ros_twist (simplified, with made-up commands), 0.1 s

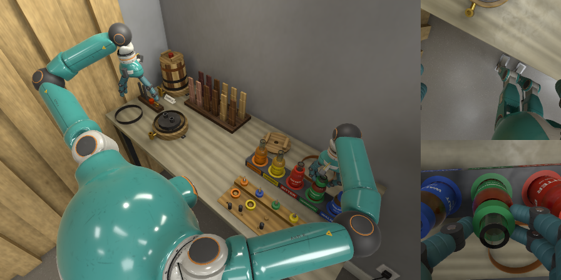R 574 -288 968, 0 1 -100, 0 100 1, 32, tips 0 -23 145, 12 26 146, -12 25 146. L 306 398 1173, 0 0 -100, 42 -91 0, 126, tips 0 75 145, 12 -74 147, -12 -74 147. Base. Camera -46 -370 1726, 47 51 -72, 70 -72 -5

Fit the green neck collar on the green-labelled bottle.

right_twist: {linear: {x: 0.007, y: 0.003, z: -0.024}, angular: {x: 0.00, y: 0.00, z: 0.00}}
right_gripper: {position: 0.017}
right_thumb: {thumb_x: 0.000, thumb_y: 0.000, thumb_z: 0.000}
right_index: {index_x: 0.000, index_y: 0.000, index_z: 0.000}
right_middle: {middle_x: 0.000, middle_y: 0.000, middle_z: 0.000}
left_twist: {linear: {x: 0.000, y: 0.000, z: 0.000}, angular: {x: 0.00, y: 0.00, z: 0.00}}
left_gripper: {position: 0.126}
left_thumb: {thumb_x: 0.000, thumb_y: 0.000, thumb_z: 0.000}
left_index: {index_x: 0.000, index_y: 0.000, index_z: 0.000}
left_middle: {middle_x: 0.000, middle_y: 0.000, middle_z: 0.000}
cmd_vel: {linear: {x: 0.000, y: 0.000}, angular: {z: 0.00}}
